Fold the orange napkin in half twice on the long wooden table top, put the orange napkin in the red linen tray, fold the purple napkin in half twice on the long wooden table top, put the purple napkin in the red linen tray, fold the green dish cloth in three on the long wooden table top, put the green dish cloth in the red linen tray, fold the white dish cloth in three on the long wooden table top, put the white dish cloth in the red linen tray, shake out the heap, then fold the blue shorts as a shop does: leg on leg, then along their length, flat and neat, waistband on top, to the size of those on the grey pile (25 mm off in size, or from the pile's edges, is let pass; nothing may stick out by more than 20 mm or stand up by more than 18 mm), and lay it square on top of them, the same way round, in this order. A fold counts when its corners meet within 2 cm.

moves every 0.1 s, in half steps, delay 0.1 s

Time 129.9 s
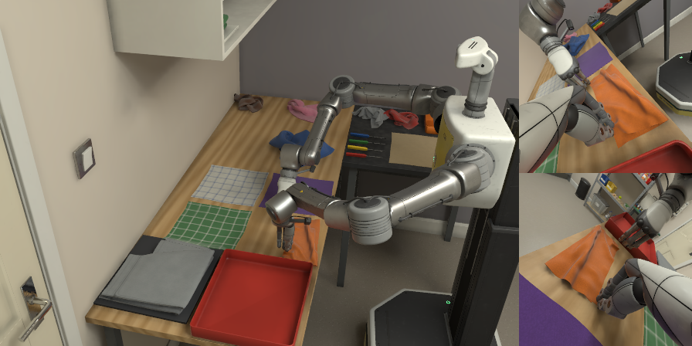C532 R525798645491599508484507401000t518545634i525553635m507554634r489551631e582707726 L523791591499599486485486402000t518454634i525444635m507446635r489445631e570704514

R514502500t501514495
R516502500t501514495 L502496502i499502499
R514502500t501514495 Lt500498499i499502499
R512502500t501514495
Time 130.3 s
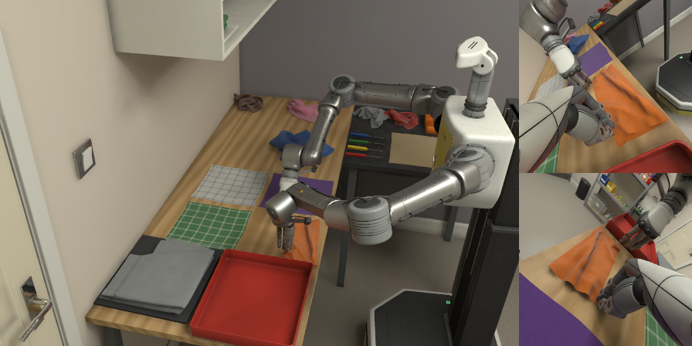C532 R527798645491599508484507401000t518545634i524553635m507554634r489551631e583706727 L523790591499599486485486402000t518455634i525444635m507446636r489445631e570704514

R510502500t501514495 Lt500497499
Rt501514495 Lt500497499
Rt501514495
Rt501514495 Lt500497499
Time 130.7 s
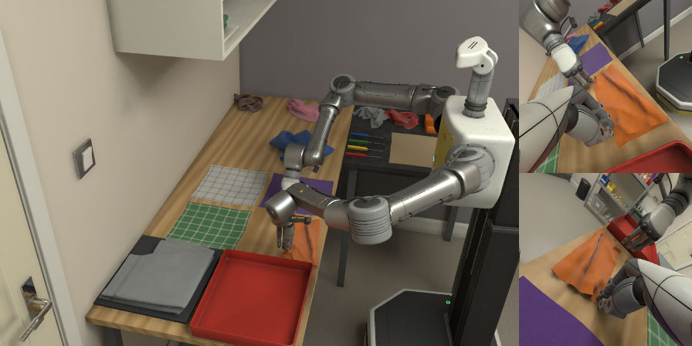C532 R528798644491599508484507401000t518545634i524553635m507554634r489551631e583706727 L523790591499599486485486402000t518455634i525444635m507446635r489445631e570704514

Rt501514495
R504500502t501514495
R504492502t501514495 L502502500
R504484502t501514495 L502504500
R504476502t501514495 L502504500
R504476500t501514495i498491496 L502506502
R504484496496500498500t501514495 L504508502
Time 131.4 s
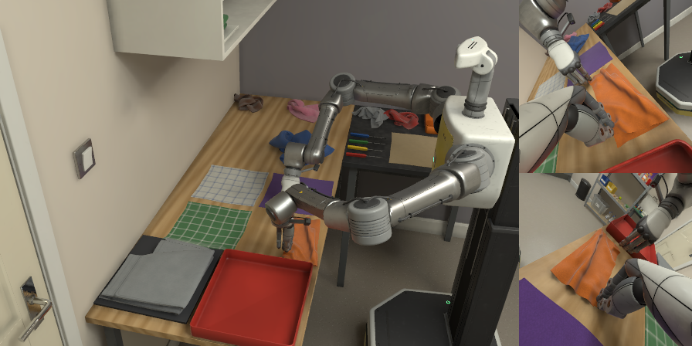C532 R528795645491599508484507401000t518545634i525554636m507554634r489551631e583704728 L522792591499599486485486402000t518455634i525444635m507446635r489445631e570705514

R504492488494500494500t501513495i498490496 L504510500
R508498478494500492500t501513495i498492496r500504500 L502510500
R512498468494500492500t501513495 L502510500
R512498466494500494500t501512496i498493497 L502510500
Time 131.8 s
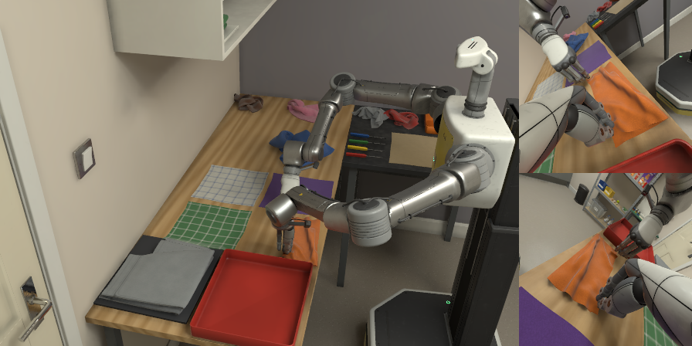C532 R529794641495600504485504401000t518547634i525555636m507554634r489553631e583706726 L523794591499599486485486402000t518455634i525444635m507446635r489445631e570706514

R510498466492500494500t500502499i499497499m500501500e490510478 L502510500
R508502472494500494500t500501499i499498499e492512480 L502510502
R506508480 L502510502
R506516486498500498500t500502499 L502508502t500496499m500502499r500504500
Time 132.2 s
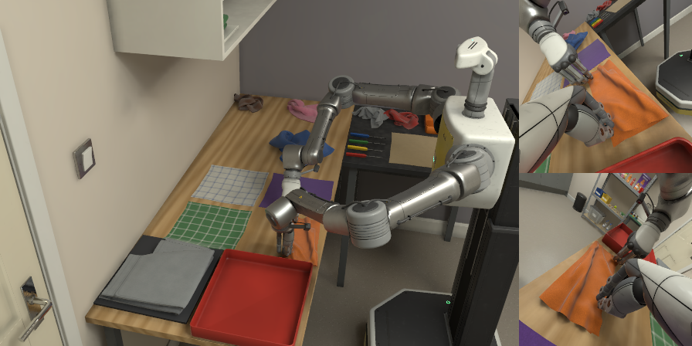C532 R530794634500600500485500401000t518546634i525556636m507555634r489555631e581707722 L523797591499599486485486402000t518455634i525444635m507446635r489445631e570708514

R504522490 L502506500t501491497i499505498m500504498
R504520494 L502504500t501487495i499508497m499505498
R504514498i499495499r500496500 L504504502t501487495
Rt502508497i499492498m500498500 Lt501488495i498507497
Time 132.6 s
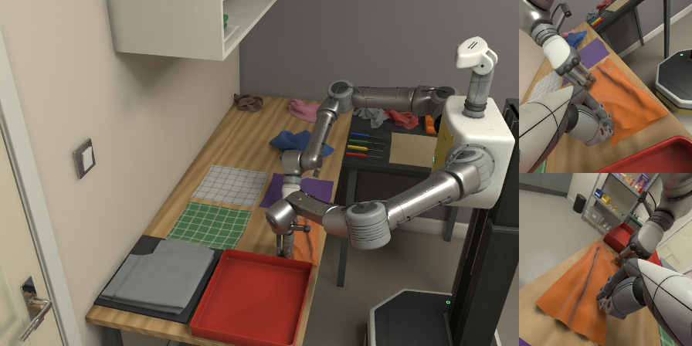C532 R531799632500600499485499401000t518545634i525555635m507555634r489555631e580711721 L522798591499599486485486402000t518454633i525445635m506447635r489449631e570709515

Rt503513495i498490497m500497499 Lt501488496
Lt501488496
Rt501513495i497491496 Lt501488495
R504504500t501513495 Lt501488495
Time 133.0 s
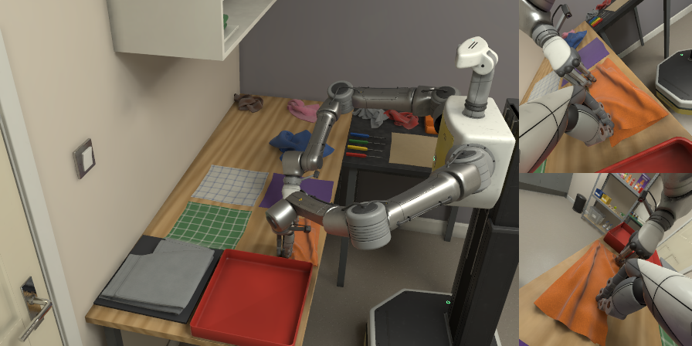C532 R531799632500600499485499401000t518546633i526553636m507554634r489551631e580711721 L523798591499599486485486402000t518454634i524445635m506448635r489449631e570709515

Rt501513495 L500500500t501488495
R502504502t501513496 L500500498t501488495
Rt501513496 L500500496t501488496
Rt501513495 L502500494t501488496
